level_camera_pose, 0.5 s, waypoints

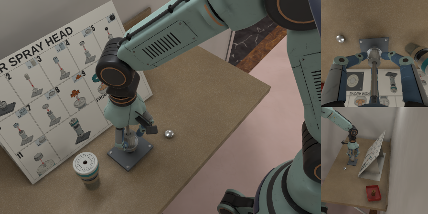R -80 707 462, 0 100 0, -97 0 -25, 39, tips 0 -28 146, 24 13 146, -24 14 147. Base. Camera 790, 0 79 61, 100 0 0
R480677366500600500403500475039t500500500i500500500m500500500 B500500500

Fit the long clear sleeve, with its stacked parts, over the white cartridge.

R480666366500600500403500475061t500487500i512507500m488507500
